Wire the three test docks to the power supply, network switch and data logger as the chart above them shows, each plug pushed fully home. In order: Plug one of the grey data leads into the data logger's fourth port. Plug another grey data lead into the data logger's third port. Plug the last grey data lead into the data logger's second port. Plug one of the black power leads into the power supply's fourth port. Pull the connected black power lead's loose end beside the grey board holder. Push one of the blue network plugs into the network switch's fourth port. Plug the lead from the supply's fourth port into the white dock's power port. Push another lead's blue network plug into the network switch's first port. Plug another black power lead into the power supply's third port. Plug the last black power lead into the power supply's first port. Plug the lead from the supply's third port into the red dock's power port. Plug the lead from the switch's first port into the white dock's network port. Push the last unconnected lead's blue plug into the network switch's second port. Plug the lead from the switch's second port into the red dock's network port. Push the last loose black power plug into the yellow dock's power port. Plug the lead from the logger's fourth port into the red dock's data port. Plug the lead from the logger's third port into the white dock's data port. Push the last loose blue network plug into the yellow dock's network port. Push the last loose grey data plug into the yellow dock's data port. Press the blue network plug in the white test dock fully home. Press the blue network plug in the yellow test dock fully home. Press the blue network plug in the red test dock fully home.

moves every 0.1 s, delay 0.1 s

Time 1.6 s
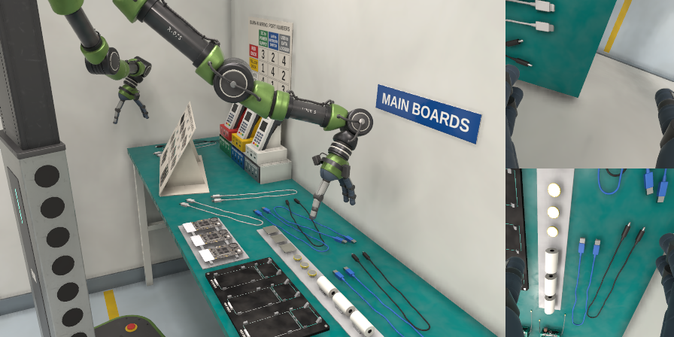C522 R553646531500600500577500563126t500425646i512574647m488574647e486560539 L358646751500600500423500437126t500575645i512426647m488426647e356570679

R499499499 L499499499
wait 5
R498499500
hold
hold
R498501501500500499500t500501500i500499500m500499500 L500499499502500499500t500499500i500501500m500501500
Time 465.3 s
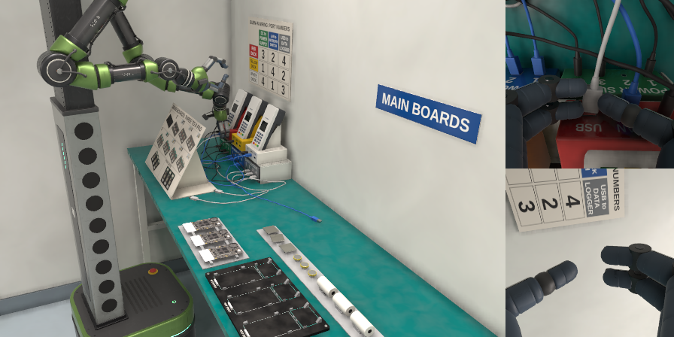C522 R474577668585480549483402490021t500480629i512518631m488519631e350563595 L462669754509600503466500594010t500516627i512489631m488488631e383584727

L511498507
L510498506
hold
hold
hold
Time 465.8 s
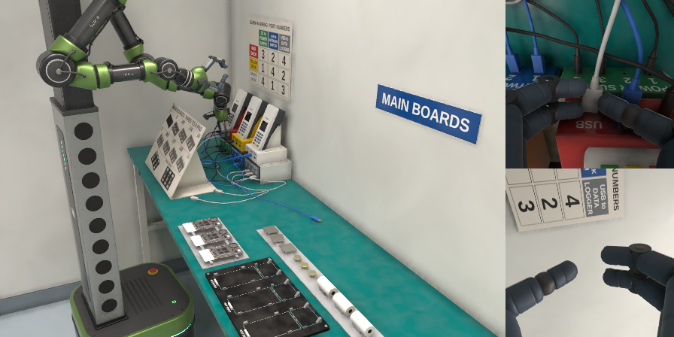C522 R474577667585480549483402490021t500480629i512518631m488519631e350563595 L463669754509600503466500594010t500515627i512489631m488488631e384584727

L504498504t500495497i500506497m500506497
L499498502t500501500i500501500m500501500
L498500501502500500500t500502500i500499500m500499500
L497503500503500501500t500503500i500497500m500498500
L498503499t500503500i500497500m500497500
Lt500503500m500497500
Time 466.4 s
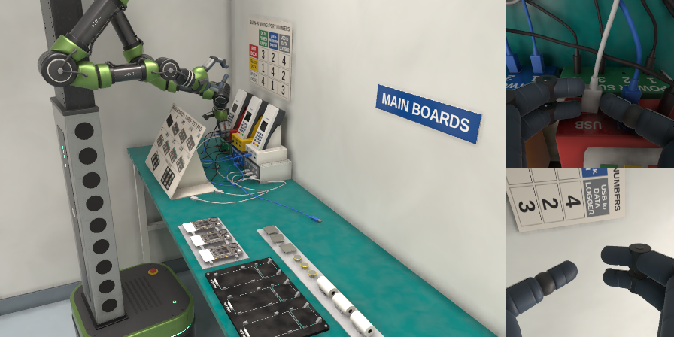C522 R475577668585481549483402490021t500480629i512518631m488519631e350563595 L463669754510599505466499594014t500517627i512487631m488486631e383585726

Li500498500m500497500
Lt500503501
Lt500503501
hold
Lt500499503i500506499m500506499
hold
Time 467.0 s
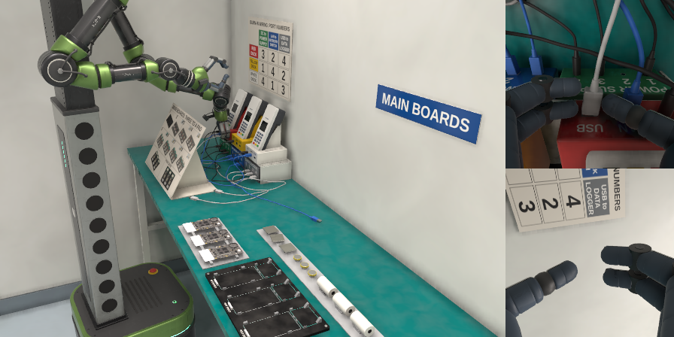C522 R475577668585481549483402490021t500480629i512518631m488519631e350563595 L463670754509599506466497594019t500519626i512484631m488483631e383584726

hold
Lt500504502i500499500m500502500
L500500502499500500500t500497498i500503498m500503498
L502498503497500499500t500491495i500507496m500507496
L504497504t500487492i500511494m500510494
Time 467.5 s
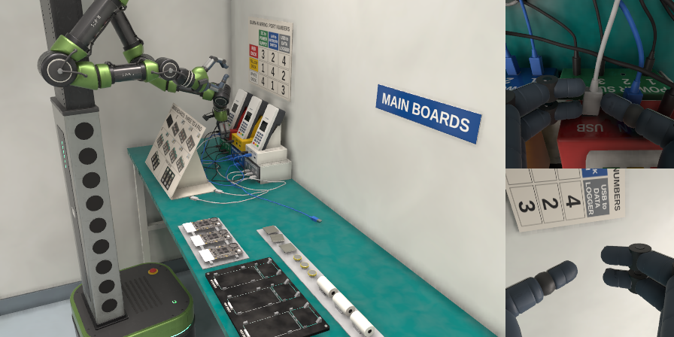C522 R474577668585481549483402490021t500480629i512518631m488519631e350563595 L462669754509599506466497594013t500517628i512488630m488487631e383584726

L506496504
L508497505t500490494i500511494m500511494
L510497505t500490495
L510497506
hold
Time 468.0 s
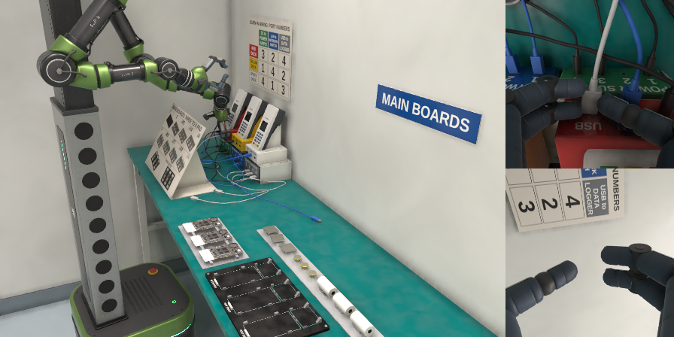C522 R474577668585480549483402490021t500480629i512518631m488519631e350563595 L463669754509600503466500594010t500515626i512488630m488487630e384584727

hold
hold
L504498503
L499499501
L498499500
L497499499
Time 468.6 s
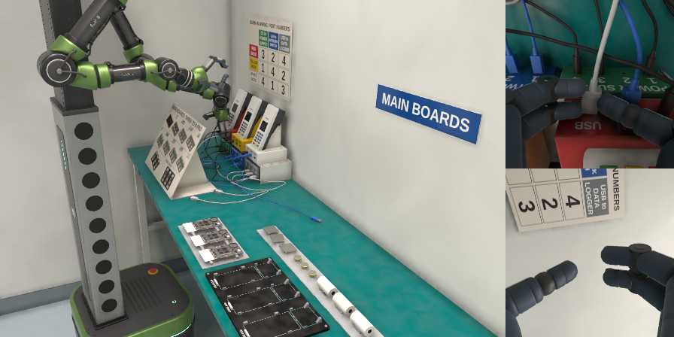C522 R474577668585481549483402490021t500480629i512518631m488519631e350563595 L463669754510599504466500594010t500515627i512488630m488487631e383584727

hold
hold
L498499500
hold
hold
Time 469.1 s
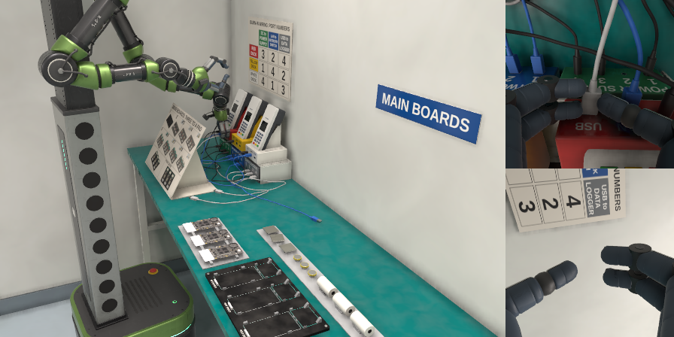C522 R475577668585481549483402490021t500480629i512518631m488519631e350563595 L463669754510599504466500594010t500515627i512488630m488487631e382585727

hold
Lt500495497i500506497m500506497
Lt500501500i500501500m500501500
Lt500502500i500499500m500499500
Lt500502500i500497500m500497500
Lt500503500i500496500m500496500
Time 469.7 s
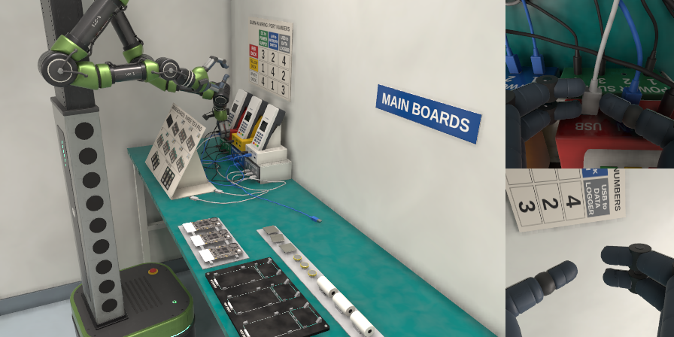C522 R475577668585481549483402490021t500480629i512518631m488519631e350563595 L463669754510599504466500594013t500517627i512487631m488486631e382585727

hold
Li500498500
hold
L497497500t500502500
L494493499
L489487496
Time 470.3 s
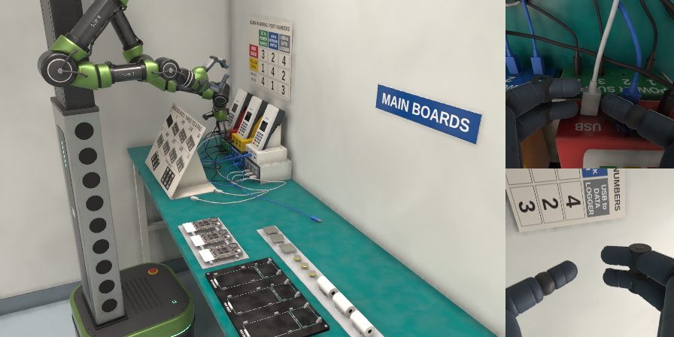C522 R475577668585481549483402490021t500480629i512518631m488519631e350563595 L462669754510599504466500594018t500519627i512484630m488483631e382585726

L485480494t500500501i500497500m500498499
L484479493t500499502
Lt500500502
Lt500500502m500499500
Li500499500
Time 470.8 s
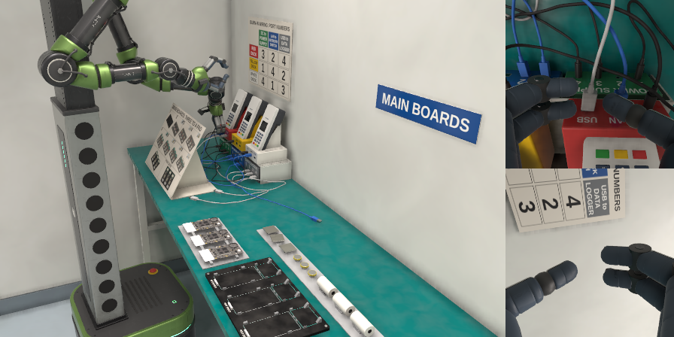C522 R474577668585481549483402490021t500480629i512518631m488519631e350563595 L458663752510599504466500594021t500520628i512482631m488481630e374587725

hold
L500499500
L501501500
L509510503501499500500
L517520506502499500500
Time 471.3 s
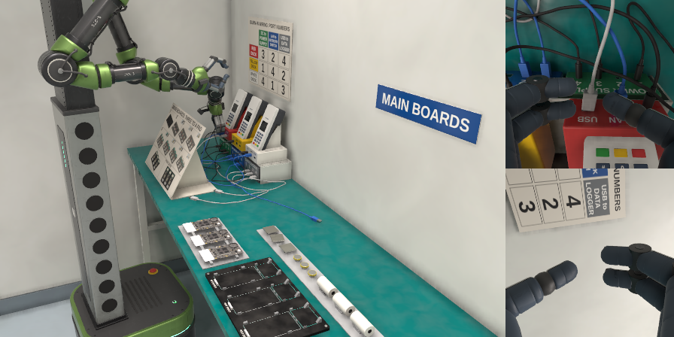C522 R475577668585481549483402490021t500480629i512518631m488519631e350563595 L457662752510599504466500594022t500520629i512481631m488481630e374587725

L518522507
L512518505
L505510502
Lt500501500
L499502500500500500500t500503501
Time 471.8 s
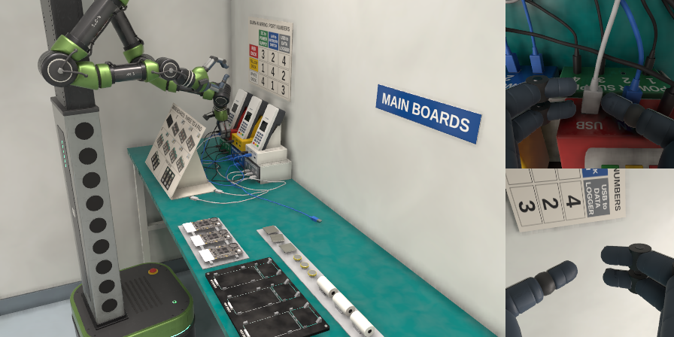C522 R475577668585481549483402490021t500480629i512518631m488519631e350563595 L463669754509599506465498594021t500518628i512481631m488481630e383584726

Lt500503502
Lt500503502
Lt500503502m500499501
Lt500497501i500505500m500504500
hold
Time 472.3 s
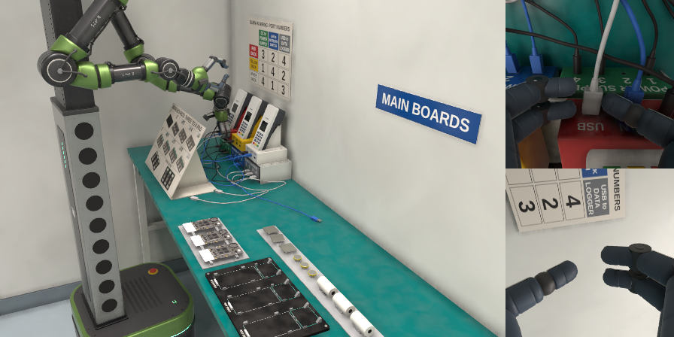C522 R474577668585481549483402490021t500480629i512518631m488519631e350563595 L463669754509599506465497594021t500519628i512481631m488481630e384584726

Lt500501501i500505500m500505500
Li500505500m500505500
L499500501i500501500m500505500
Li500499500m500505500
L500499501499500500500m500505500
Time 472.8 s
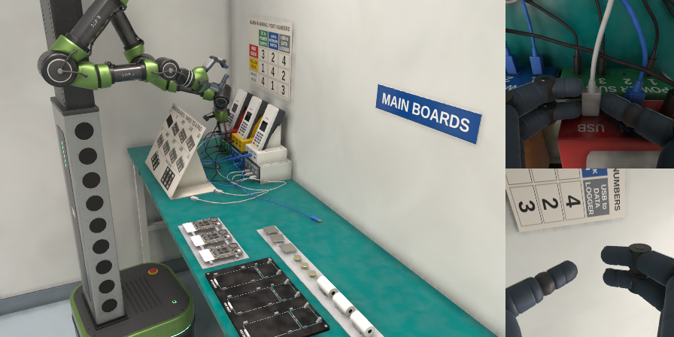C522 R474577668585481549483402490021t500480629i512518631m488519631e350563595 L463670753509599506465498594014t500518629i512486631m488487631e384584726

L502497501498500499500t500498500i500503499m500502499
L504496501497500499500t500493496i500508496m500505496
L506496502t500487493i500511495m500509494
L508496503t500487492i500510495m500511493
L510496504i500510495
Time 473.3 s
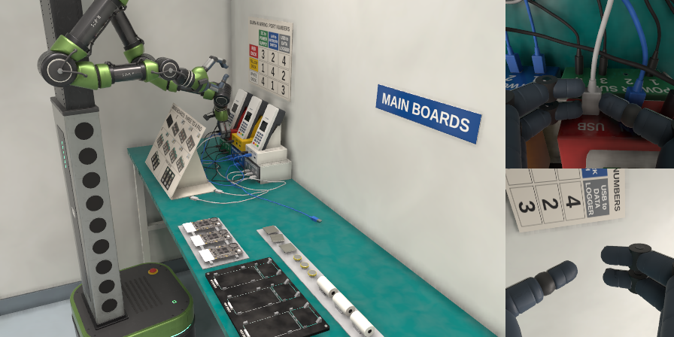C522 R474577668585481549483402490021t500480629i512518631m488519631e350563595 L463670753509600503465500594011t500516628i512487630m488488631e384584727

L511496504
Li500511495
L511496504
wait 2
L506497502
L501499501
